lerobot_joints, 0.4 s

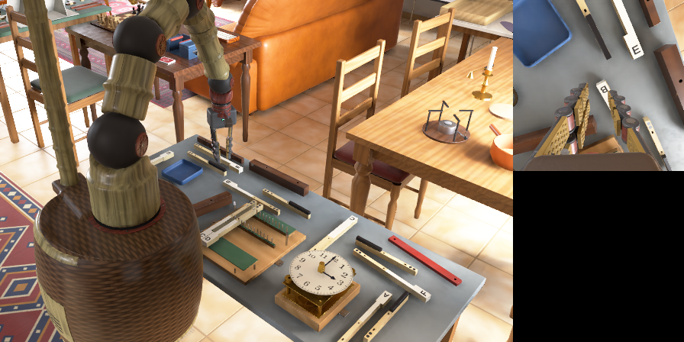R joints -32 37 32 78 -1 33 -39, 556 331 124, 0 -1 -100, 95 -31 0, 28. Torso joints 340. Base. Camera -385 -969 1095, 54 64 -54, 77 -64 2
{"j1.pos": -32.3, "j2.pos": 36.9, "j3.pos": 32.0, "j4.pos": 78.5, "j5.pos": -0.9, "j6.pos": 32.5, "j7.pos": -38.9, "grip.pos": 21, "t1.pos": 339.6, "forward.pos": 0.0, "left.pos": 0.0, "turn_left.pos": 0.0}

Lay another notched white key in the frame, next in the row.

{"j1.pos": -36.1, "j2.pos": 51.2, "j3.pos": 24.0, "j4.pos": 61.4, "j5.pos": 0.0, "j6.pos": 42.7, "j7.pos": -60.6, "grip.pos": 21, "t1.pos": 339.6, "forward.pos": 0.1, "left.pos": 0.0, "turn_left.pos": 0.0}
